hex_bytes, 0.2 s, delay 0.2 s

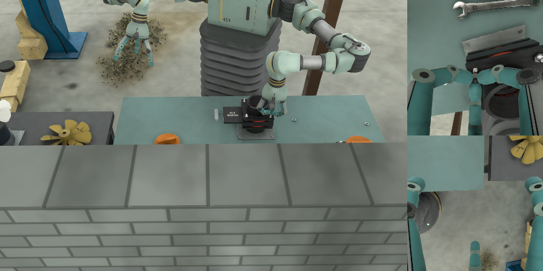R -291 906 1304, -21 94 -26, -87 -6 48, 142, tips 0 -82 147, 71 41 147, -71 41 147. L 256 997 1056, 0 100 0, -96 0 -27, 9, tips 0 13 132, 11 -6 132, -11 -6 132. Base. Camera 1979, 0 73 69, 100 1 0

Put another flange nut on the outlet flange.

8008008008008008000008008008008008008008008008007FD7FE83F800800800FFF800800800800800800800800800800800800
